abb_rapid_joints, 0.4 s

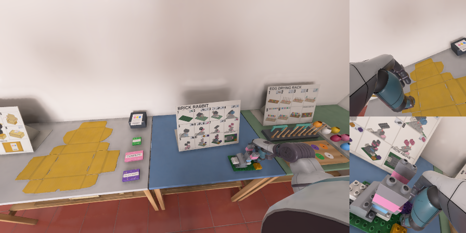R joints -15 27 40 120 42 -67 0, 368 -605 30, -1 1 -100, 96 -28 -2, 26, tips 21 26 153, 22 90 155, 9 55 87. L joints 119 90 -92 121 75 -66 34, 589 478 394, 1 0 -100, -100 0 -1, 36, tips 21 -30 154, 30 -86 154, 5 -87 154. Torso joints 514. Base. Camera 169 -27 711, 69 -23 -69, -32 -95 0
T_ROB_R: MoveAbsJ [-14.5,26.8,40.4,119.6,41.8,-67.1,-0.3], vmax, fine, tool0;
T_ROB_R: g_MoveTo 25.5;
T_ROB_R: Set_thumb [21.3,26.5,152.8];
T_ROB_R: Set_index [22.1,89.6,154.5];
T_ROB_R: Set_middle [8.9,55.2,87.1];
T_ROB_L: MoveAbsJ [119.1,90.4,-91.6,120.5,75.0,-65.9,33.6], vmax, fine, tool0;
T_ROB_L: g_MoveTo 35.7;
T_ROB_L: Set_thumb [20.7,-30.2,153.6];
T_ROB_L: Set_index [29.9,-86.0,154.3];
T_ROB_L: Set_middle [5.4,-86.6,154.2];
Set_torso [514.0];
Set_base [0.0,0.0,0.0];

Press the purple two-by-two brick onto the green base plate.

T_ROB_R: MoveAbsJ [-14.9,28.9,43.0,122.8,43.8,-71.1,1.8], vmax, fine, tool0;
T_ROB_R: g_MoveTo 25.3;
T_ROB_R: Set_thumb [21.4,25.3,152.9];
T_ROB_R: Set_index [21.7,90.7,154.6];
T_ROB_R: Set_middle [8.9,54.6,92.6];
T_ROB_L: Set_thumb [20.8,-30.2,153.7];
T_ROB_L: Set_index [29.9,-86.8,154.3];
Set_base [0.1,0.0,0.0];
